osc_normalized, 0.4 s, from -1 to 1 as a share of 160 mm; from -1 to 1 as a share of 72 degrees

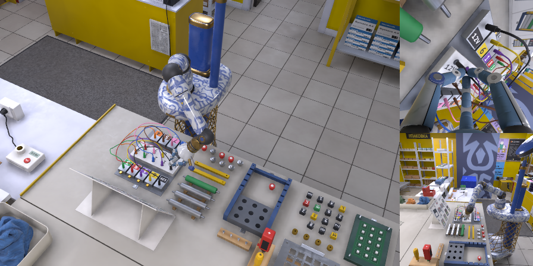R 519 231 921, 26 -55 -80, 24 -76 60, 6, tips 0 -11 147, 9 6 147, -9 5 146. Base. Camera 1517 870 2382, -62 -31 -72, -49 87 4

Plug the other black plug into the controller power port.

[0.003, -0.018, -0.025, 0.186, 0.094, 0.007, 0.89, 0.000, 0.000, 0.000, 0.000, 0.000, 0.000, 0.000, 0.000, 0.000, 0.000, 0.000, 0.000]
